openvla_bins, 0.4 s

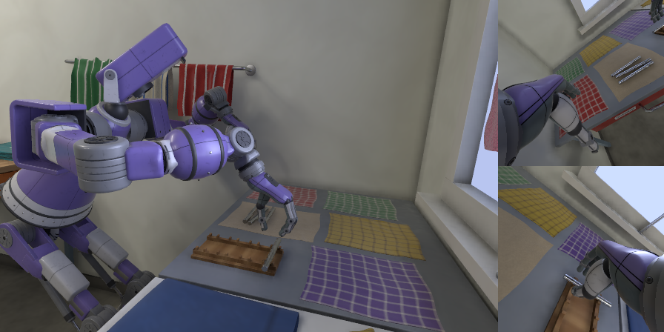R 62 149 786, -6 98 21, 96 11 -24, 32, tips 14 24 125, 21 70 125, 4 70 125, -13 71 121. L -46 -62 1235, -6 98 21, -96 -12 25, 96, tips 15 12 123, 21 -106 124, 4 -106 125, -13 -107 122. Base. Camera 1157, 6 -98 -21

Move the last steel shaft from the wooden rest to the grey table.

125 145 102 128 131 129 84 128 128 128 128 128 128 128 128 128 128 128 128 128 128 128 128 128 128 255 128 128 128 128 128 128 128 128 128 128 128 128 128 128 128
